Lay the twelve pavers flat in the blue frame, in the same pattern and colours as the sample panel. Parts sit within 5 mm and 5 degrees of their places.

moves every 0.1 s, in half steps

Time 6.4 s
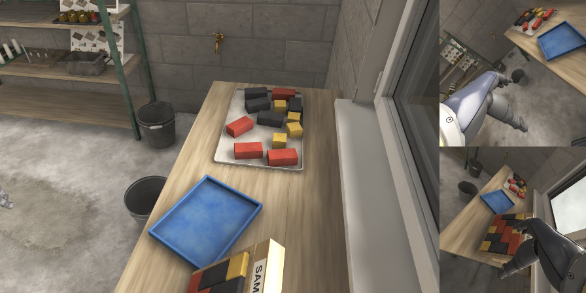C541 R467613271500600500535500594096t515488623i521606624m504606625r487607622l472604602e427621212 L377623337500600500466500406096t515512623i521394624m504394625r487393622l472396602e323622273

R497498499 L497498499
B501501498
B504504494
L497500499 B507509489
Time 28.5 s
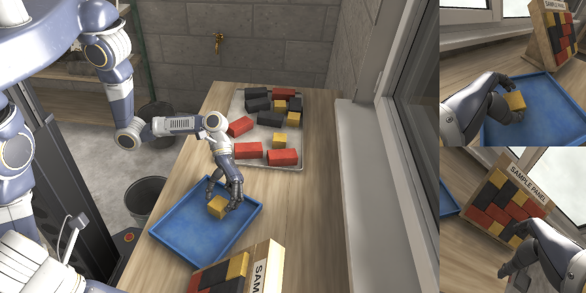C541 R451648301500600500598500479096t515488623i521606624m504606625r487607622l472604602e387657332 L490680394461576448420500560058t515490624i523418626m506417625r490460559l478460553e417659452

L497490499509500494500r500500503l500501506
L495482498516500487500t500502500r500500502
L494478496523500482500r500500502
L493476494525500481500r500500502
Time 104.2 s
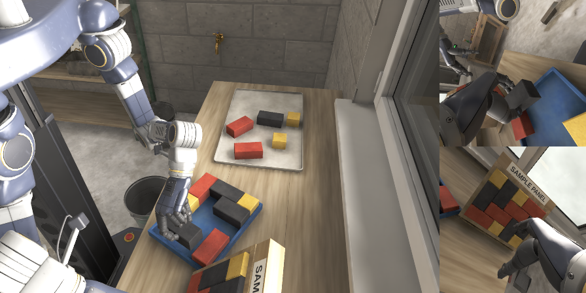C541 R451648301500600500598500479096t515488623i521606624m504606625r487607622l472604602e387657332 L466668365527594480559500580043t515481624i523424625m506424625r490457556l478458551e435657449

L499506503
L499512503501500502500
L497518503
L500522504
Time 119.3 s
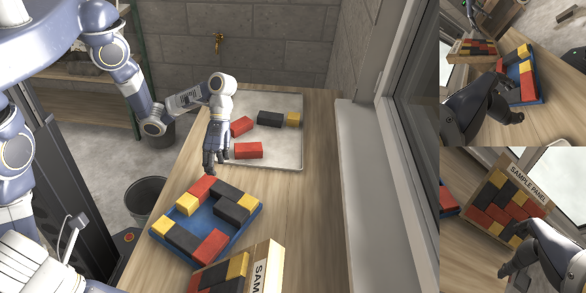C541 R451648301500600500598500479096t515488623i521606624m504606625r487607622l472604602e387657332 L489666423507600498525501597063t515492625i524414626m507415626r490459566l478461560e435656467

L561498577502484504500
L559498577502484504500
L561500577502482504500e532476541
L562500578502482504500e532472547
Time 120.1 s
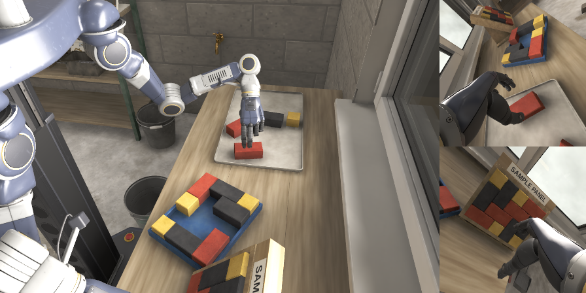C541 R451648301500600500598500479096t515488623i521606624m504606625r487607622l472604602e387657331 L514669454500600500501500600063t515492625i524414626m507415626r490459566l478461560e448647482

L515524520501494502500
L506518509502496499500
L501508502
hold
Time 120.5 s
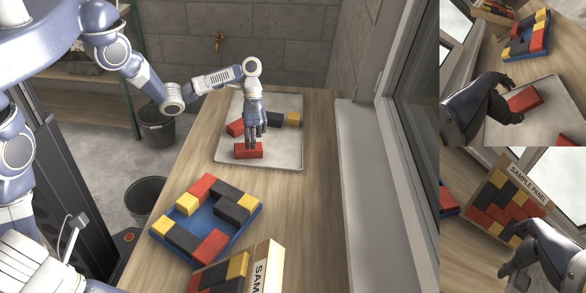C541 R451648301500600500598500479096t515488623i521606624m504606625r487607622l472604602e387657331 L516673457500600500497500600063t515492625i524414626m507415626r490459566l478461560e448646482

hold
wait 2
L497498499
L497498497
hold
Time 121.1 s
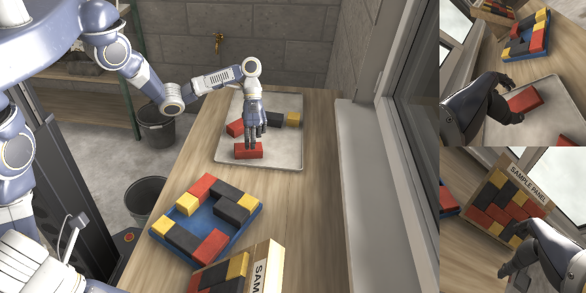C541 R451648301500600500598500479096t515488623i521606624m504606625r487607622l472604602e387657331 L516673456500600500497500600063t515492625i524414626m507415626r490459566l478461560e448647482

hold
L498502501
L498514501
L500526500
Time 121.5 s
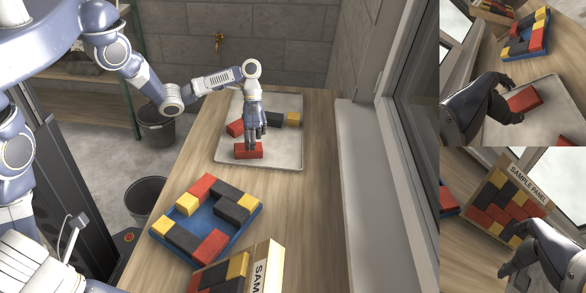C541 R451648301500600500598500479096t515488623i521606624m504606625r487607622l472604602e387657331 L516674456500600500497500600063t515492625i524414626m507415626r490459566l478461560e448647482

L500532500t500492500i499504500m499504499r500500499l501500499
L497532499t500497500i500503500m500504500r500501500l501500500
L497524499t500490500i500511500m500511500
L498514501t500490500i500512500m500512500r500500501
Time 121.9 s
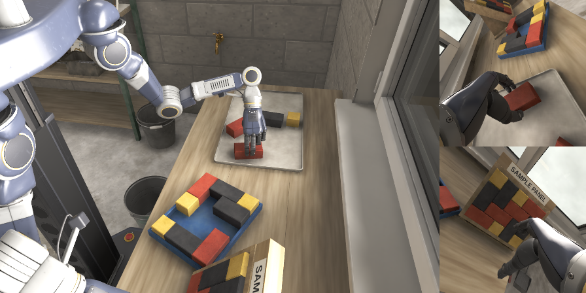C541 R451648301500600500598500479096t515488623i521606624m504606625r487607622l472604602e387657331 L516681456500600500497500600049t515485625i524421626m507422626r490460566l479461559e446648481

L498506501t500489500i500512500m500511500
L498502501t500495499i500503499m500503499
Lt501477495i499509498m499510497r500500497l500499498
Lt503460487i498516495m499516493l500500497
Lt504456485i498520495m499520493r500500497
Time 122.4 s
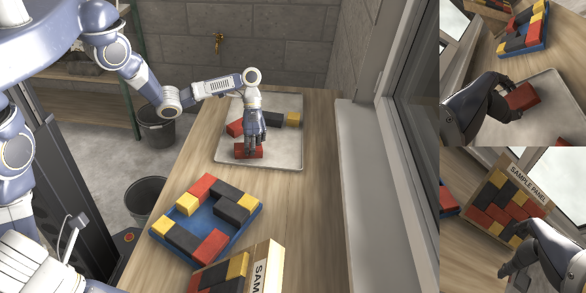C541 R451648301500600500598500479096t515488623i521606624m504606625r487607622l472604602e387657331 L516682456500600500497500600043t515483624i524425625m506425625r490460564l479461558e446648481

Lt504456483i498523494m499522492r500500497l501500497
L497496499t504457484r500500497
L498480501l501499498
L497456499r500500497l500500498
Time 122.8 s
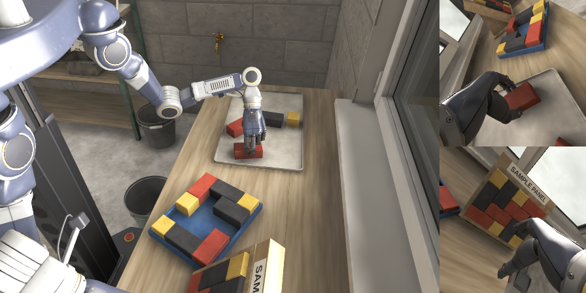C541 R451648301500600500598500479096t515488623i521606624m504606625r487607622l472604602e387657331 L516681456499600501497499600043t515482624i524425625m506425625r490460561l479461555e446648481

L493432488499494498500
L483420474500488500500r500499497l500500498
L467434451500478500500
L455456426500468500500
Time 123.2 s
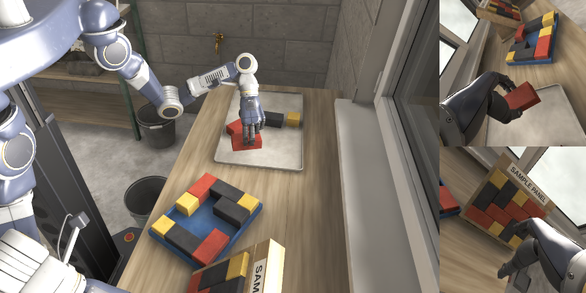C541 R451648301500600500598500479096t515488623i521606624m504606625r487607622l472604602e387657331 L513666450500600500487500599043t515482624i524425625m506425625r490459558l479460553e446649479

L450476413500464500500r500499498l500499499
L446486410500464500500e446530457
L444494408498462501500
L445496408498462501500r499499499l500499499
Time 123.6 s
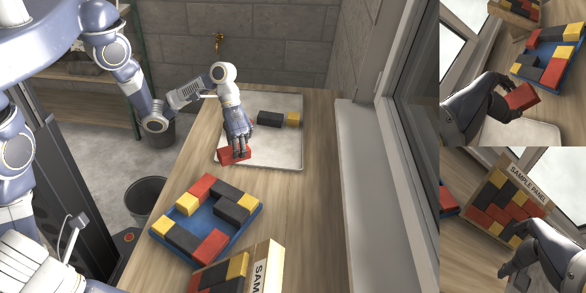C541 R451648301500600500598500479096t515488623i521606624m504606625r487607622l472604602e387657332 L501663430500600500460500592043t515482624i524425625m505425625r490459556l478459552e434656469

L445496406500464500500
L444496408500464500500
L444498408500462500500
L447500411500462500500
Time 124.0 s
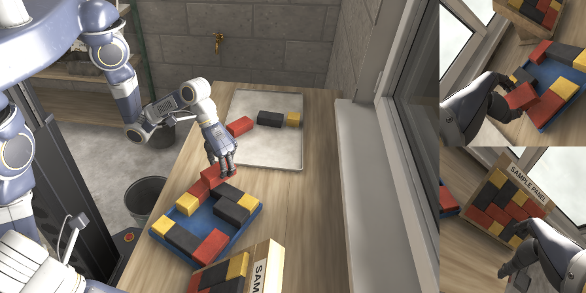C541 R451648301500600500598500479096t515488623i521606624m504606625r487607622l472604602e387657332 L489663409500600501436499576043t515482624i524425625m505425625r490458556l478459551e422659459

L454504424498468501500
L463510440498474501500
L475516460500480500500
L487518479500488500500
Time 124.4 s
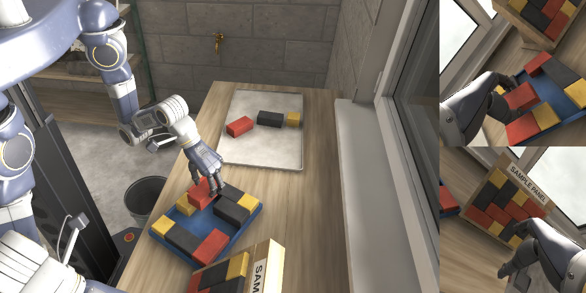C541 R451648301500600500598500479096t515488623i521606624m504606625r487607622l472604602e387657332 L481665396499600500422500563043t515482625i524425625m506425625r490458556l478459551e418659458

L493510492
hold
L499498503500498500500
hold
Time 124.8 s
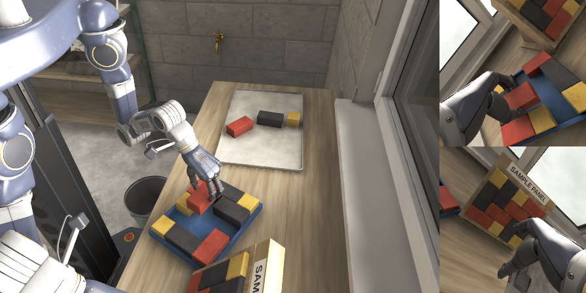C541 R451648301500600500598500479096t515488623i521606624m504606625r487607622l472604602e387657332 L480668394499600500420499559043t515482625i524425625m505425625r490458556l478459551e417659457

hold
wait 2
L500496504
hold
hold
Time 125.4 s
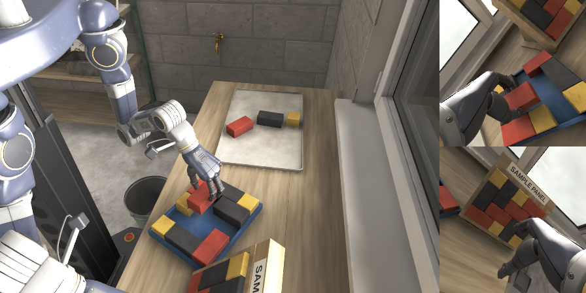C541 R451648301500600500598500479096t515488623i521606624m504606625r487607622l472604602e387657332 L481668394499600500419499559043t515482625i524425625m506425625r490458556l478459551e417659457

hold
L496504502
L494510502
L496514502
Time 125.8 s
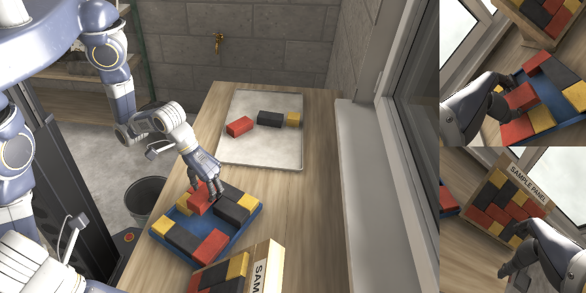C541 R451648301500600500598500479096t515488623i521606624m504606625r487607622l472604602e387657332 L480669394499600500420499559043t515482625i524425625m506425625r490458556l478459551e415659457

L498516501
L498520501
L499522503
L498520505
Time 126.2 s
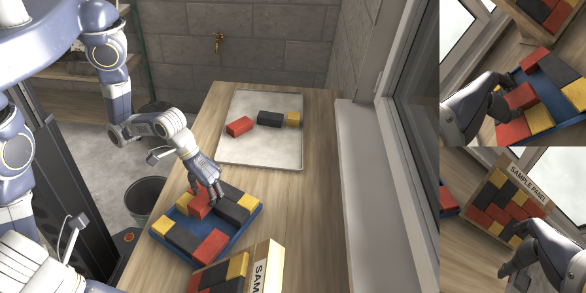C541 R451648301500600500598500479096t515488623i521606624m504606625r487607622l472604602e387657332 L480673394499600500420499559043t515482625i524425625m506425625r490458556l478459551e409659455

L499516509
L499508507
L500502504
L500500504498500501500
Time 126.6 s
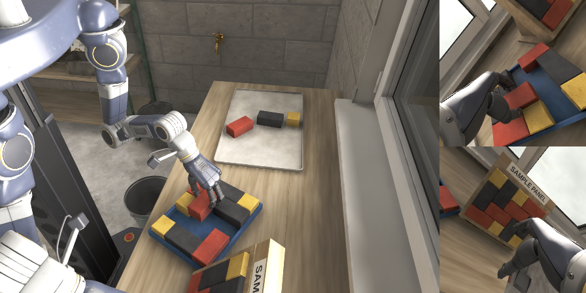C541 R451648301500600500598500479096t515488623i521606624m504606625r487607622l472604602e387657332 L480677395499600500420499560043t515482624i524425625m506425625r490458556l478459551e406659454

hold
hold
L499496503
hold
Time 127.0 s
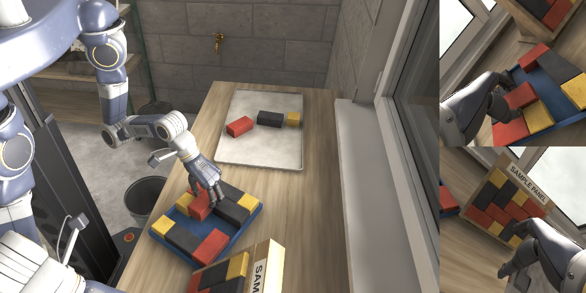C541 R451649301500600500598500479096t515488623i521606624m504606625r487607622l472604602e387657332 L480677395499600499420499560043t515482624i524425625m506425625r490458556l478459551e406659454

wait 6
Lt504458485m500521493r500499500
L499500503t501479495i498511498m500511497
Lt500501500i500499500m499500500r500501500
Lt500502500i500498500m499499500r500501500
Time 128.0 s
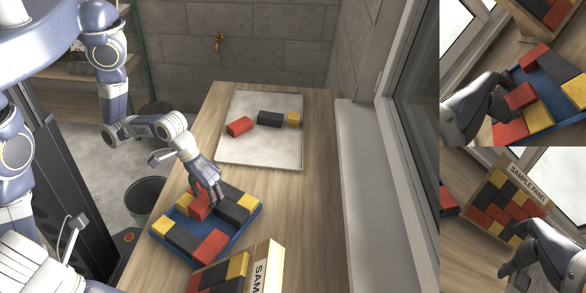C541 R451648301500600500598500479096t515488623i521606624m504606625r487607622l472604602e387657332 L480677395499600499420500560044t515483624i524424625m506424625r490458556l478459551e405659454

Lt500502500i500497500m500497500
Lt500503500i500497500m500496500
Lt500507500i500494500m500492500r500501502l500501502
Lt500505500i500497500m500491500r500501503l500501503
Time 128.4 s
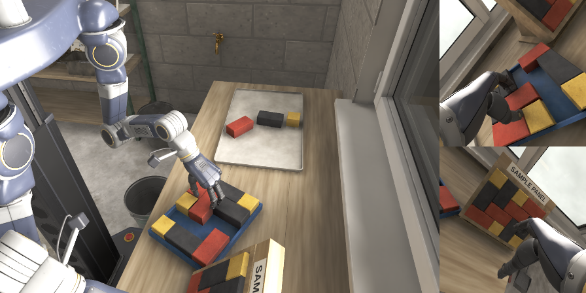C541 R451648301500600500598500479096t515488623i521606624m504606625r487607622l472604602e387657332 L480677395499600499420500559051t515487625i524420625m506422625r490459556l478459551e405659454

Lt500501500i500499500r500501507l501503504
L500490504500498500500t500503500i500496500m501488500l501501505
L502474510500496500500m501489500r500500505
L512464523500488500500m501497500r500499503l501500503
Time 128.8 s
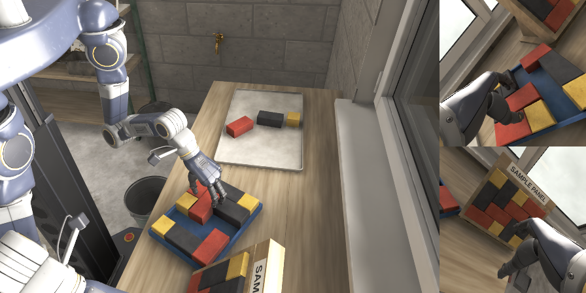C541 R451648301500600500598500479096t515488623i521606624m504606625r487607622l472604602e387657332 L481674396499600499419500558064t515491625i524415625m506409625r490460563l478461557e407659455

L520462539500478500500t500501500m500505500r500500502l500500502
L530466557500470500500r500500502l500500502
L538476573500462500500
L545486583500458500500m500502500
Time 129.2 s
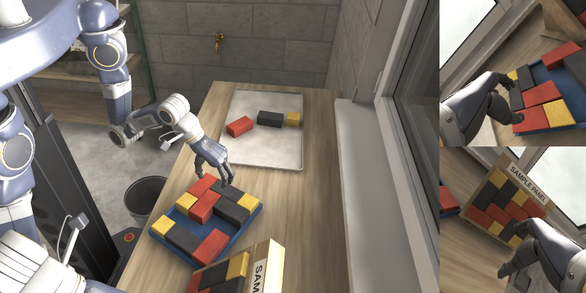C541 R451648301500600500598500479096t515488623i521606624m504606625r487607622l472604602e387657332 L487667408499600499408500538064t515493625i524414625m506413625r490460566l478461559e411659455

L548492586502458499500
L548496586502458499500
L548498586500458500500
L548500586500458500500
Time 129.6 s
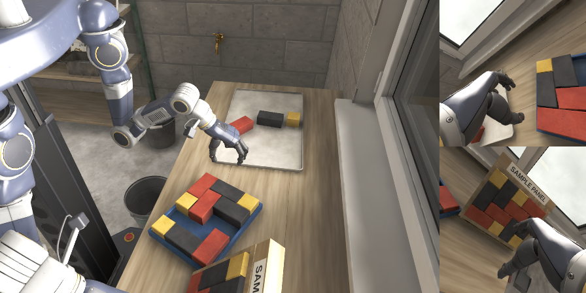C541 R451648301500600500598500479096t515488623i521606624m504606625r487607622l472604602e387657332 L497666425500600499401500510063t515493625i524414625m506414625r490459566l478461559e415659456

L549500588502458499500
L547498589502458499500
L546498587500458500500
L548500586500458500500
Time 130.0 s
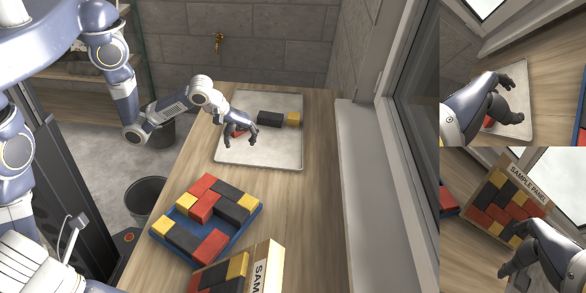C541 R451648301500600500598500479096t515488623i521606624m504606625r487607622l472604602e387657332 L509666447499600499404499474063t515493625i524414625m506414625r490459566l478461559e423659459

L548500586502458499500e548492528
L548498586502458499500
L547498589502458499500
L548498586502460499500
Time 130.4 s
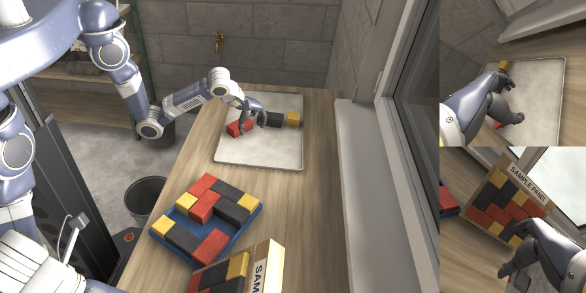C541 R451648301500600500598500479096t515488623i521606624m504606625r487607622l472604602e387657332 L520666466500600500417499444063t515493625i524414625m506414625r490459566l478461559e434657465

L548498586500460500500
L548498586500458500500
L548500586502458499500
L545502583502460499500e552470527
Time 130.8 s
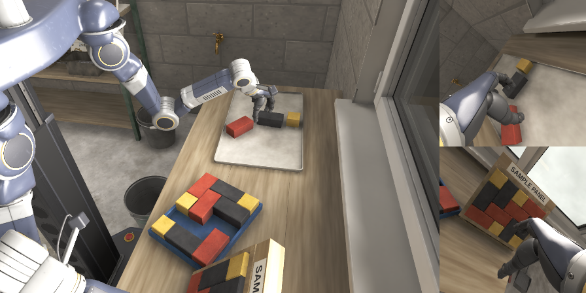C541 R451648301500600500598500479096t515488623i521606624m504606625r487607622l472604602e387657332 L531666486499600499439499421063t515493625i524414625m506414625r490459566l478461559e446652470

L542504578501460497500e549468525
L536510567501464497500
L527516552502472499500
L518522534502480499500
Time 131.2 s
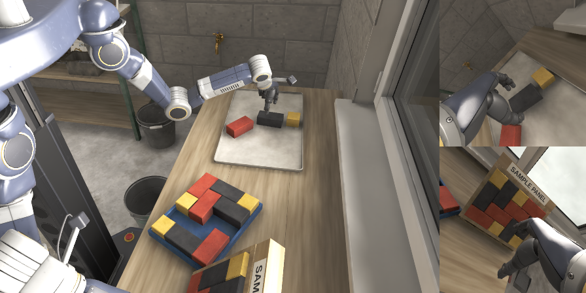C541 R451648301500600500598500479096t515488623i521606624m504606625r487607622l472604602e387657332 L540669501500600500463500407063t515493625i524414625m506414625r490459566l478461559e456645474

L509524518500488500500
L502518506500494500500
L499506503
hold
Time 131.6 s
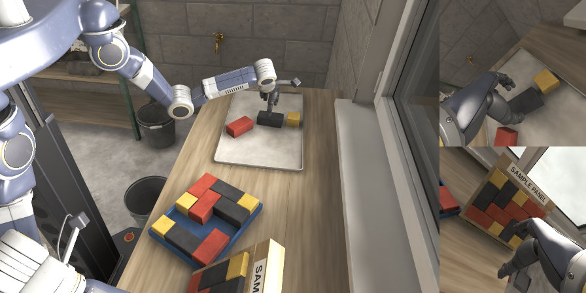C541 R451648301500600500598500479096t515488623i521606624m504606625r487607622l472604602e387657332 L541673503500600500468500405063t515493625i524414625m506414625r490459566l478461559e457644474

hold
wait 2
L497498499
L497498497
hold
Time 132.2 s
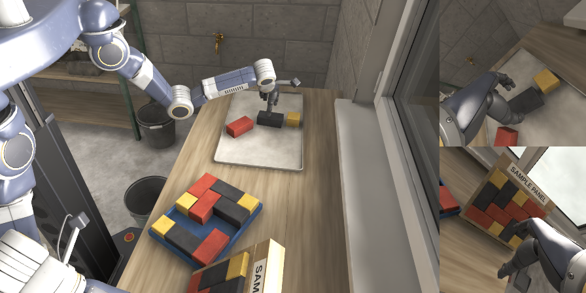C541 R451648301500600500598500479096t515488623i521606624m504606625r487607622l472604602e387657332 L541673503500600500468500405063t515493625i524414625m506414625r490459566l478461559e457645474

hold
L499500498
L499512498
L497526499t500498500i500502500m500502500
L497534499t500492500i499505500m500504500r500500499
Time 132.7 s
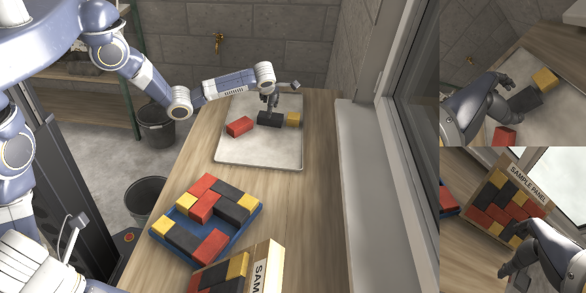C541 R451648301500600500598500479096t515488623i521606624m504606625r487607622l472604602e387657332 L541676503500600500468500405063t515492625i524414625m506414625r490459566l478461559e456645474

L497532499t500498500i500503500m500503500r500501500
L498524501t500491500i500510500m500510500
L498514501t500490500i500512500m500512500r500500501
L498506501i500512500m500512500
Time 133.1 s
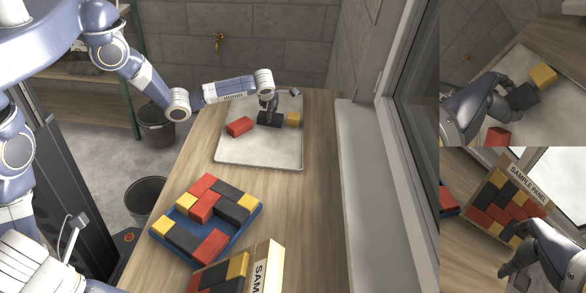C541 R451648301500600500598500479096t515488623i521606624m504606625r487607622l472604602e387657332 L541682503500600500468500405046t515485625i524424626m506423625r490460566l478461559e455646473

Lt500500499i500501500m500501500
Lt501482496i499507498m500507497r500500498l501500499
Lt503466490i498515496m499514495r500500497l501500497
Lt504456485i498521494m499520493
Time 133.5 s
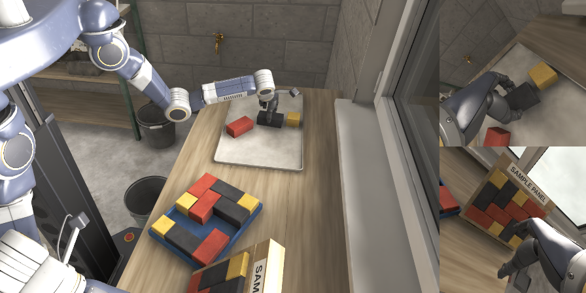C541 R451648301500600500598500479096t515488623i521606624m504606625r487607622l472604602e387657332 L541682503500600500468500405043t515483624i524425625m506425625r490460564l479461558e455646473

Lr500500497
L497496499t505457485i498523494m499522493r500500497l501500498
L497478499l501499498
L497456499r500500497l500499498
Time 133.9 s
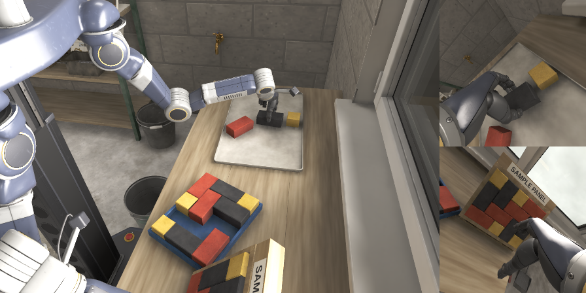C541 R451648301500600500598500479096t515488623i521606624m504606625r487607622l472604602e387657332 L541679503499600500468500405043t515483624i524426625m506425625r490460561l479460555e455646473

L495432493501506497500r500500497l500500498
L489422483499516498500
L479436470500528500500t504456484r500499497l500499498
L470460458500538500500e469518504
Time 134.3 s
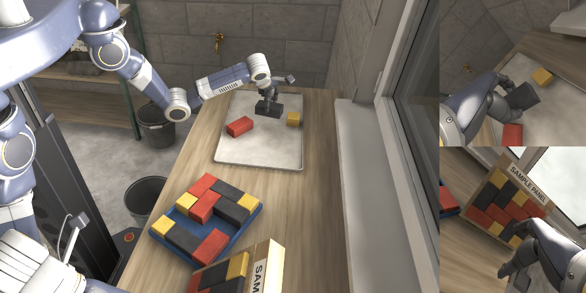C541 R451648301500600500598500479096t515488623i521606624m504606625r487607622l472604602e387657332 L538666497500600500454500411043t515483624i524426625m506426625r490460558l479460553e454646473

L465478451500544500500e459522499
L466484449500546500500m500521492r500499499l500499499e458522493
L466488447500544500500
L464492448500544500500
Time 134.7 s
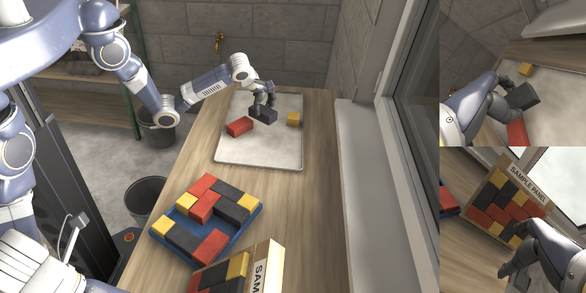C541 R451648301500600500598500479096t515488623i521606624m504606625r487607622l472604602e387657332 L530663486500600500426500432043t515483624i524426625m507426625r490459557l478458552e445652472

L463494446500544500500r499499499l500500499
L463496446500544500500
L463496446498544501500
L463496446498544501500
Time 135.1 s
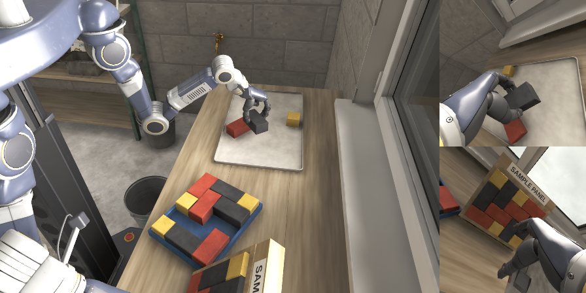C541 R451648301500600500598500479096t515488623i521606624m504606625r487607622l472604602e387657332 L522663474500600500408500461043t515483624i524426625m507426625r490458556l478458551e435656468

L463496446500544500500
L464498448500544500500
L463498446500544500500
L463496446498544501500
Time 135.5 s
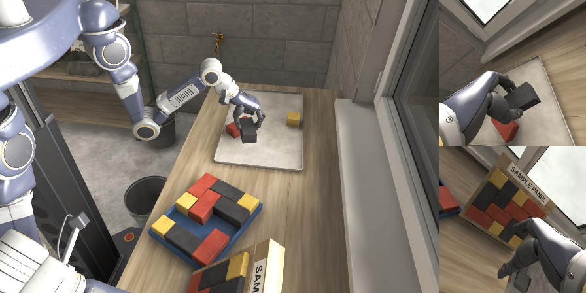C541 R451648301500600500598500479096t515488623i521606624m504606625r487607622l472604602e387657332 L515663461500600500400500495043t515483624i524426625m507426625r490458556l478458551e427658464

L463496446498544501500
L463496446500544500500
L463498446500544500500
L464498448500544500500
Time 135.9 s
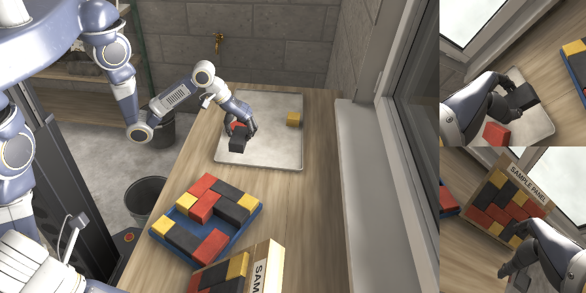C541 R451648301500600500598500479096t515488623i521606624m504606625r487607622l472604602e387657332 L507663449500600500404500529043t515483624i524426625m507426625r490458556l478458551e423659461

L464496448500544500500
L463496446498544501500
L461498447498544501500
L463496446500544500500
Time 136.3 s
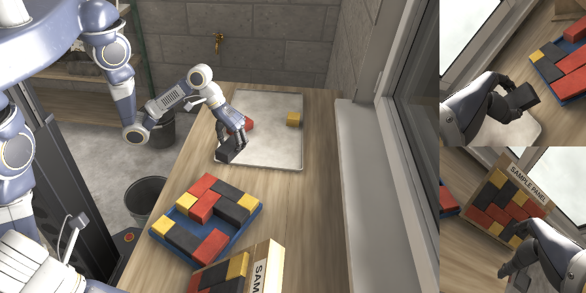C541 R451648301500600500598500479096t515488623i521606624m504606625r487607622l472604602e387657332 L499663437500600500420500560043t515483624i524426625m507426625r490458556l478458551e420659459

L463496446500544500500
L464498448500544500500
L464498448500544500500
L463496446499544503500
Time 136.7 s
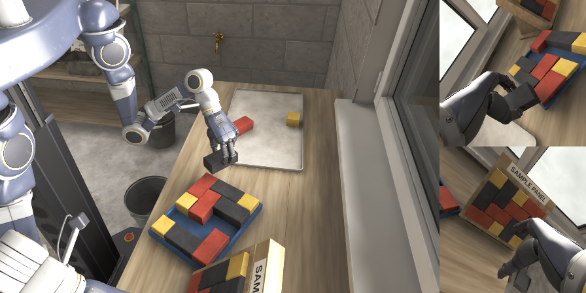C541 R451648301500600500598500479096t515488623i521606624m504606625r487607622l472604602e387657332 L491663425500600501445500583043t515483624i524426625m507426625r490458556l478458551e420659459

L463496446499544503500
L464498448500544500500e517498515
L462498449500544500500e519496516
L462496449498542501500e528496515
